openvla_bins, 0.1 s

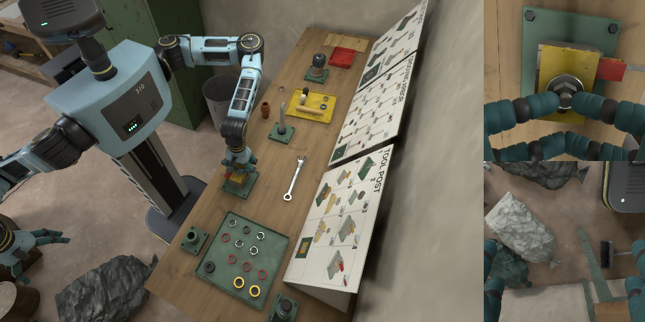R -572 274 752, 9 56 83, 54 -72 43, 112, tips 19 -66 131, 19 66 131, -19 66 131, -19 -66 131. L -3 27 962, 9 56 82, -94 -22 25, 7, tips 19 12 107, 19 -11 108, -19 -4 107, -19 5 107. Base. Camera 1741, -9 -56 -83

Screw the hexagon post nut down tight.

128 128 128 128 128 128 255 128 128 128 128 128 128 128 128 128 128 128 128 129 128 128 129 129 128 0 128 132 131 128 123 134 128 124 134 128 132 134 128 128 128
